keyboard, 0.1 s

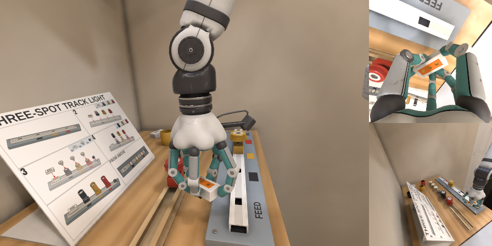R 15 222 361, 0 100 0, -74 0 -67, 26, tips 0 -23 146, 41 -12 145, 7 19 143, -7 18 143, -40 -12 145. Base. Camera 318, -2 25 97, 100 8 0

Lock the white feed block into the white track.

> d9 f1 w2 q4 x2 index 0 1 -1 little 1 1 -1
